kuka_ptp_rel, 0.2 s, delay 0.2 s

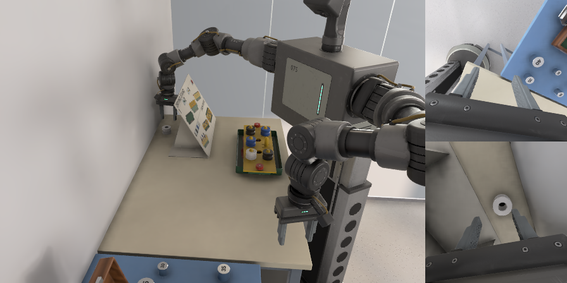R joints 96 78 -126 67 -60 15 32, 376 -715 91, 4 4 -100, 77 -63 0, 57. L joints 112 52 -119 136 -73 2 65, 380 329 211, 0 0 -100, 96 -26 0, 62. Torso joints 848. Base. Camera 827 801 838, -36 -79 -49, -91 42 0

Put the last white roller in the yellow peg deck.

R: PTP_REL {A1 -1.95, A2 -0.20, A3 1.38, A4 -0.28, A5 0.91, A6 -0.29, A7 7.64}
L: PTP_REL {A1 -0.04, A2 0.04, A3 -0.02, A4 -0.15, A5 0.01, A6 0.03, A7 -0.18}
